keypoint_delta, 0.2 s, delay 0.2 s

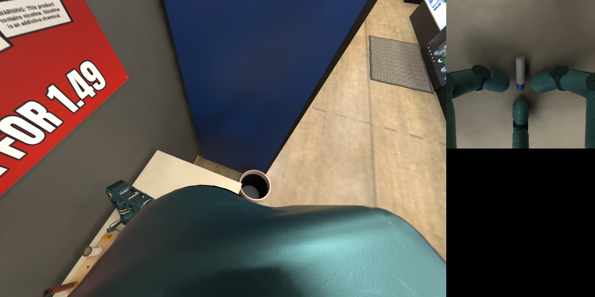R -392 855 100, 0 100 0, -22 0 98, 27, tips 0 -22 137, 19 11 136, -18 11 137. Base. Camera 856, 0 87 50, 100 0 0

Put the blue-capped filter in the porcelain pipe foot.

R500500500497500511502500489t500506500i496498500m506497500 B500500500
